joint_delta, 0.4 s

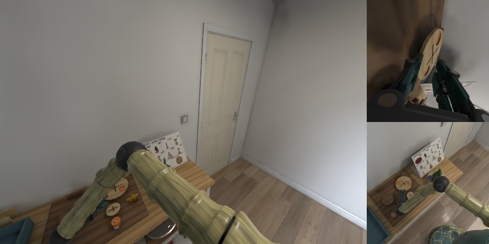R joints 96 -16 41 79 -124 -89 -127, 807 163 77, 77 -50 -40, 34 -22 91, 30. Torso joints 805. Camera 132 -44 828, 81 -43 -40, -47 -88 0

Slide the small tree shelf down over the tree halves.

R471504478462483527495500 T498
